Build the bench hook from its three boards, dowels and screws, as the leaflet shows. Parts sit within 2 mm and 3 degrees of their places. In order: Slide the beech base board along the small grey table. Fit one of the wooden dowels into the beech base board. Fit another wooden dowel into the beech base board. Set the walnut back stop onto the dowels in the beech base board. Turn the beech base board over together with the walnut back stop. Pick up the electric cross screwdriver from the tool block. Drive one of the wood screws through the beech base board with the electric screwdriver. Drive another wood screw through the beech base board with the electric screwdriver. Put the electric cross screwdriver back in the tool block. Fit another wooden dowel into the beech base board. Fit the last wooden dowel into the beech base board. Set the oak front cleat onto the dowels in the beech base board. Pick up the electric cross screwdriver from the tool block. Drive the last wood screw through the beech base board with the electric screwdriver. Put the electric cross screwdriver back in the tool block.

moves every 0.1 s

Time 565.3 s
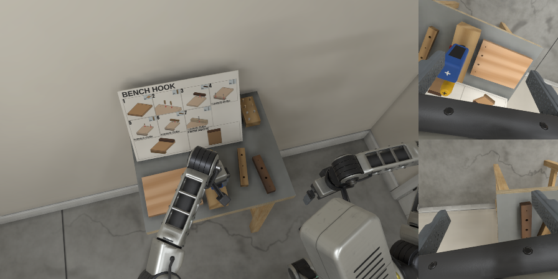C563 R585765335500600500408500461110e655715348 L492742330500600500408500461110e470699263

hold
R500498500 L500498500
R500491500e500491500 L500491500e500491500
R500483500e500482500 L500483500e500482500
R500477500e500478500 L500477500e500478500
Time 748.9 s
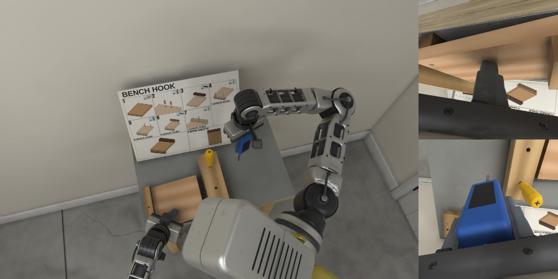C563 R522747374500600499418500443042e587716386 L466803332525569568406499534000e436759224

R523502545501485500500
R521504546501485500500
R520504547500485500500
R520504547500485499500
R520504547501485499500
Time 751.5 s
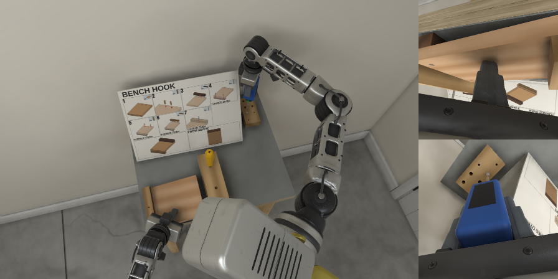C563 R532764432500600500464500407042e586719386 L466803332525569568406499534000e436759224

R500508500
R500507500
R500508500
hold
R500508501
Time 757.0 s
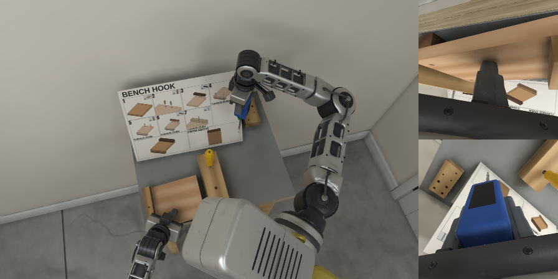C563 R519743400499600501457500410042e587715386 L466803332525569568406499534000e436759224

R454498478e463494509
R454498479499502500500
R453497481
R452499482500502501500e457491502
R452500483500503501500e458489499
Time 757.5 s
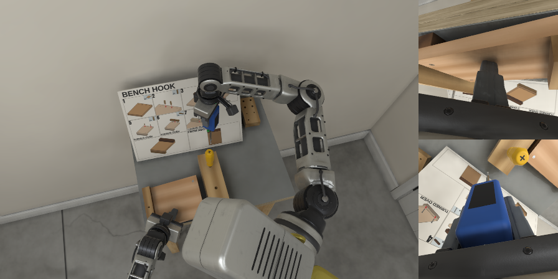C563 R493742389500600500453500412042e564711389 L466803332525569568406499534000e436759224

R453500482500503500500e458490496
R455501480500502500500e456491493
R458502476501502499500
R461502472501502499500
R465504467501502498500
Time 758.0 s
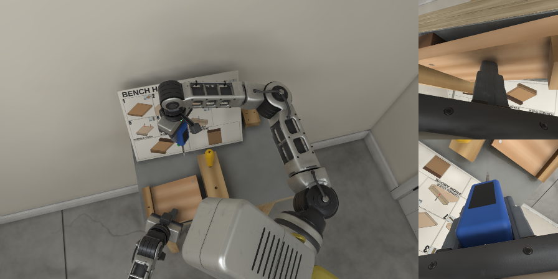C563 R470743375502600501449502414042e540707385 L466803332525569568406499534000e436759224

R467505464501503498500
R467505463501503497500e462489479
R467505463501502497500e464488476
R467504462501502498500e463493473
R468505462500502498500e462498470
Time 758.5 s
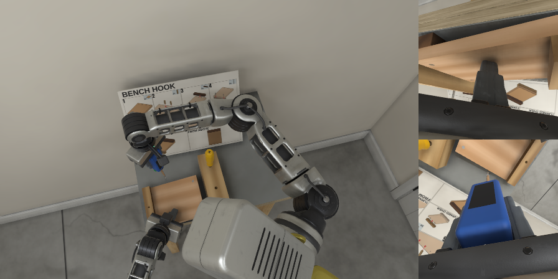C563 R452746354507600503445506417042e519704372 L466803332525569568406499534000e436759224

R468505463500502498500e464500467
R468506463501502498500e464501462
R467505462501502498500e464501455
R470504465501502498500e468502453
R482503479e482501470
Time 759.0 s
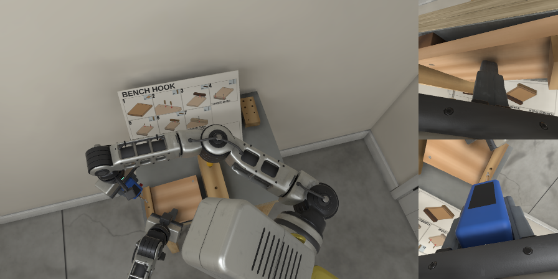C563 R436750334512599504442510419042e500705350 L466803332525568569406499534000e436759224

R494501494500500500500
hold
hold
hold
hold
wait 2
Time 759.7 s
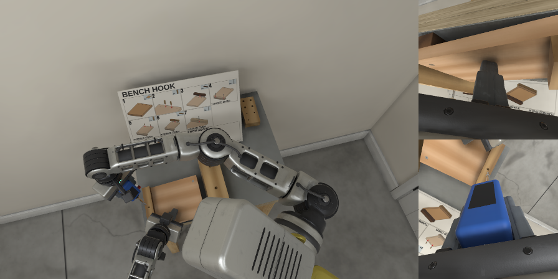C563 R435750334512599504442510419042e498705347 L466803332525569569406499534000e436759224

R500499501
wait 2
R502510501
R503519501
R503519501
R502513500
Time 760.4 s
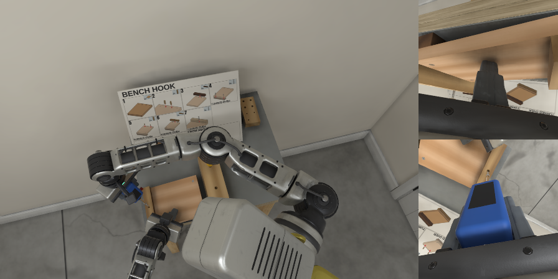C563 R436756334512599504442510419042e499708350 L466803332525569568406499534000e436759224

R502512500
R501511501
R500507501
hold
hold
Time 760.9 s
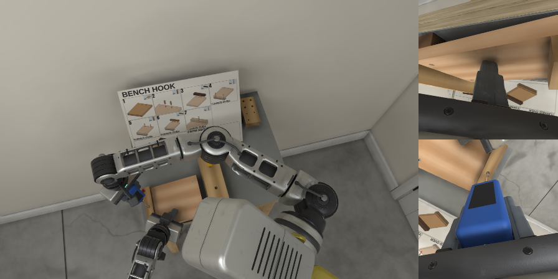C563 R437761334512599504442510419042e500710351 L466803332525569568406499534000e436759224

hold
R501506501
R502513501
R502514501
R501512501
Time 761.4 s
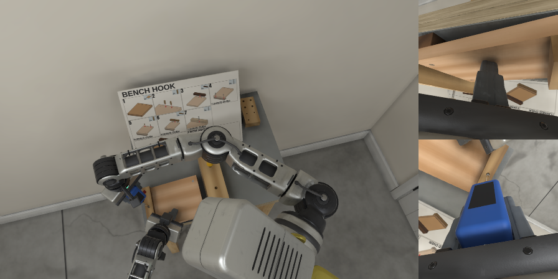C563 R437763334511599504442509419042e500712353 L466803332524569569406499534000e436759224

R501514501
hold
hold
R501514502
hold
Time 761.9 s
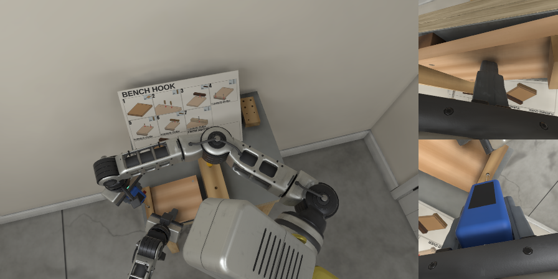C563 R437763334511599504443510419042e500712352 L466803332524568569406499534000e436759224

R501514502
R501514502
R501514502
R501514502500501499500
hold
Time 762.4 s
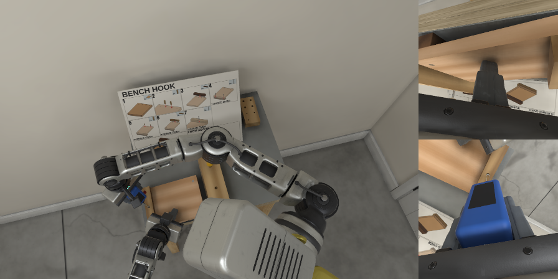C563 R437764334511599504443510419042e500712353 L466803332524568569406499534000e436759224

R501514501
hold
R501514502
hold
hold
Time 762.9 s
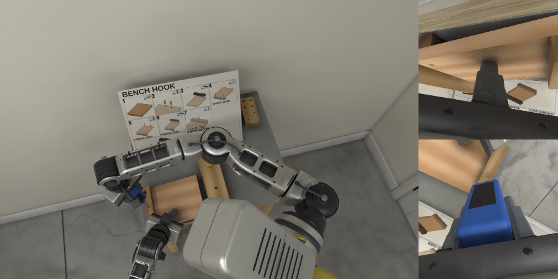C563 R437764334512599504443510419042e500713352 L466803332524568569406499534000e436759224

hold
R501513502
R501513502
R501513502
hold
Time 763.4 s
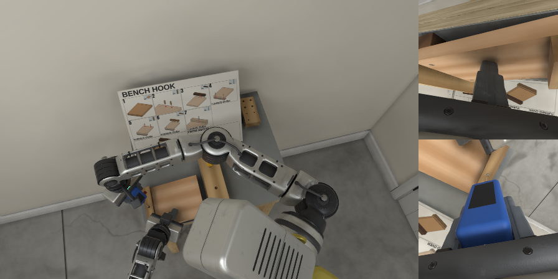C563 R437765334512599504443510419042e500713353 L466803332524569569406499534000e436759224

R501513502
hold
R501513502
hold
hold
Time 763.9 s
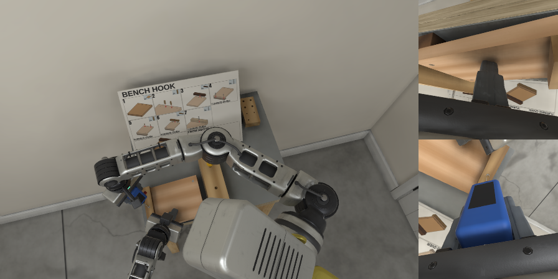C563 R437765334512599504443510418042e500713353 L466803332524569569406499534000e436759224

R502513502
hold
R501513502
hold
hold
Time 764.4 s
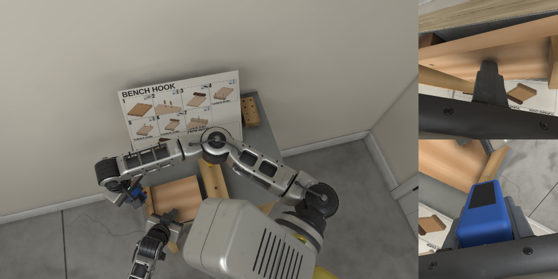C563 R437766334512599504443510418042e500713353 L466803332524569569406499534000e436759224

hold
R501513502
hold
hold
R501513502
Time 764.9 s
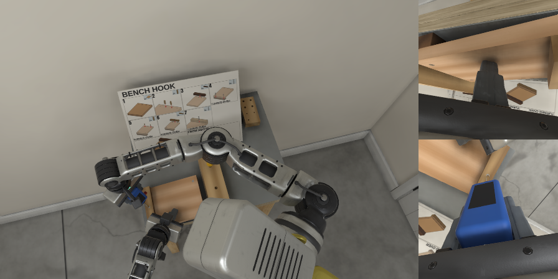C563 R437766334512599504444510418042e500714353 L466803332524569569406499534000e436759224

hold
hold
R501514502
hold
hold
R502515502
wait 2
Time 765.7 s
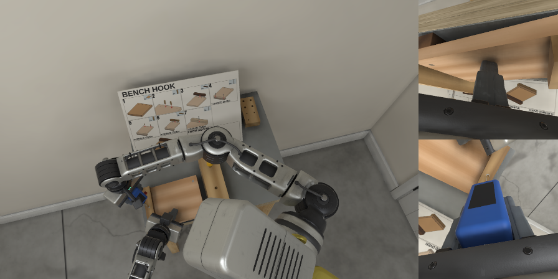C563 R438766334511599504444510418042e500714353 L466803332524569569406499534000e436759224

hold
R501516502
hold
hold
hold
R500505502
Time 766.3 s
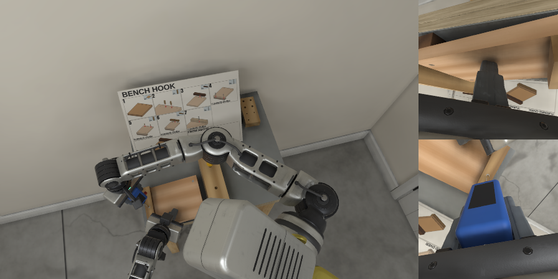C563 R437766334511599504444510418042e500714353 L466803332524568569406499534000e436759224

R499493502
R500476502e501485498
R504462502500502501500e504477502 L501505499
R519468505500506503500e518481522 L499494498
R536481511500511504500e532490541 L497482494
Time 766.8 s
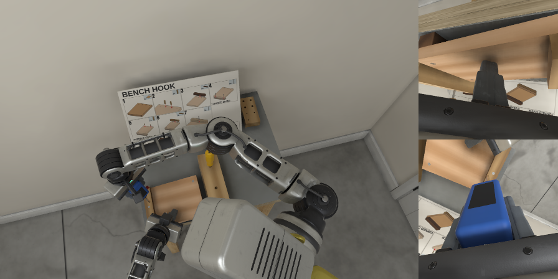C563 R443754336509600503437508423042e503707357 L466801331525569568406500534000e436758224

R546487514499513504500e542492546 L493468485
R548488514499514504500 L491465475497500501538
R549490513499514504500 L488471472488500504500
R549492513500514504500 L485479475480500507540
R549495514500515503500 L484483476476500508540
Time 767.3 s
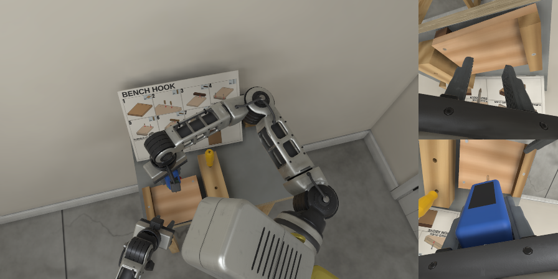C563 R469748344501600501418501442042e528704378 L459786318519583552406500534054e430746219

R550498512499516502500 L484484475475500509540
R551501511499517500500 L484483475475500509540
R551503511500518499500 L485484477476500508500
R551504511500519499500 L490490485485500505500
R547504510500517499500 L497496494494500502500
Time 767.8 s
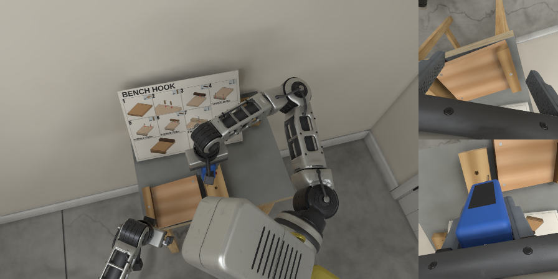C563 R497750350500600500404500472042e554707388 L452778308507598520406500534110e426733228

R529502506500510500500 L500500499
R510500502500504500500
Re501496499
hold
hold
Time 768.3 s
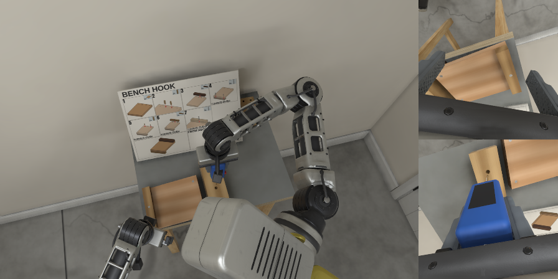C563 R501750351500600501402500478042e562707389 L452778308507598519406500534110e426733229

hold
L500500500
hold
hold
L500501500
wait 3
R500510499
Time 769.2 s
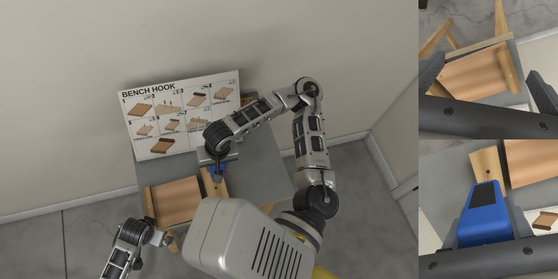C563 R501750351500600501402500478042e562707389 L452778308507598519406500534110e426733229

R500519499
R500519499
R500514500
R500516500
R500521500
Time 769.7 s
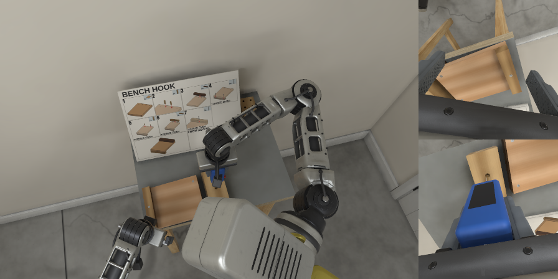C563 R501760351500600501402500478042e562711389 L452778308507598519406500534110e426733229

R500526500
R500527500
R500522500
R501516500
R501508499
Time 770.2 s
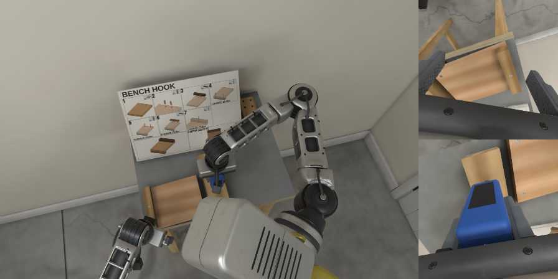C563 R501773351500600501402500478042e562717390 L452778308507598519406500534110e426733229

hold
R499499500
hold
R500500500500500500522
hold
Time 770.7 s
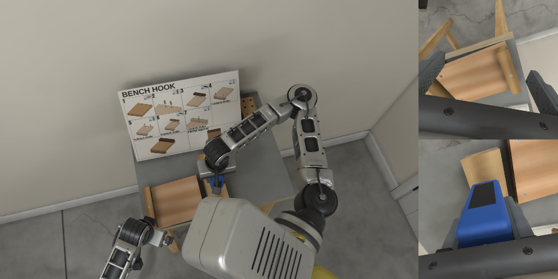C563 R501774351500600501402500478044e562717390 L452778308507598519406500534110e426733229

hold
hold
R500497500
R500479500
R500461500e501481499
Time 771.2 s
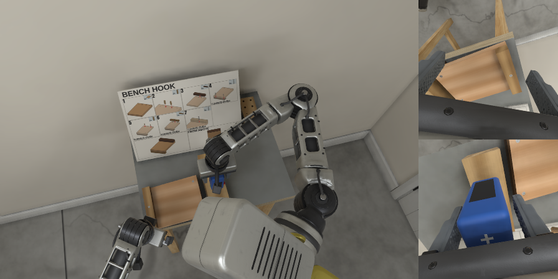C563 R501770351500600501402500478064e562716390 L452779308507598519406500534110e426733229

R500453500
R502454498500500499520
R512463491
R523473483500500500528
R532481477
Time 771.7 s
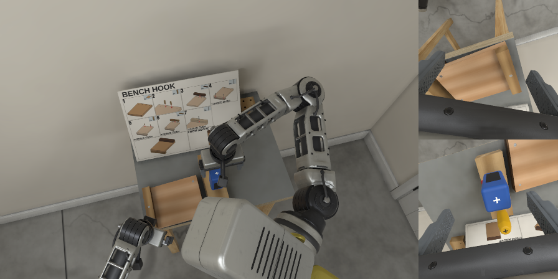C563 R506748347500600501402500478110e564706388 L452779308507598519406500534110e426733229

R533486476
R521492485
R507498495
L500500500
hold
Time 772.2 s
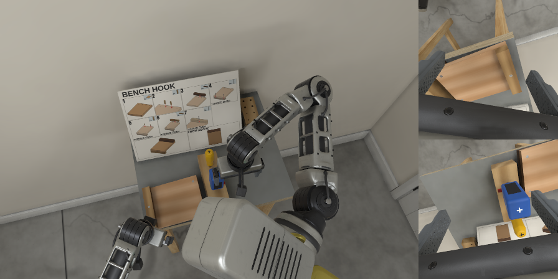C563 R516744341500600501402500478110e568704388 L452778308507598519406500534110e426733229

hold
hold
R500500499
hold
hold
hold
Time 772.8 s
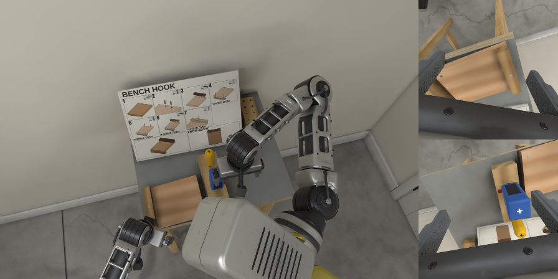C563 R516744340500600501402500478110e567704388 L452778308507598519406500534110e426733229

hold
hold
hold
hold
hold
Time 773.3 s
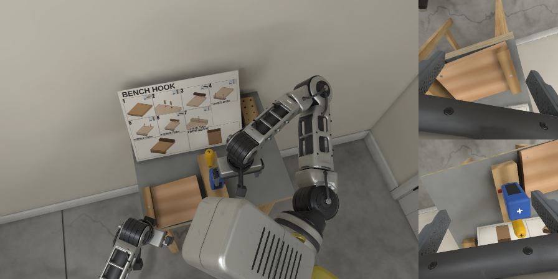C563 R516744340500600501402500478110e567704388 L452778308507598519406500534110e426733229

done
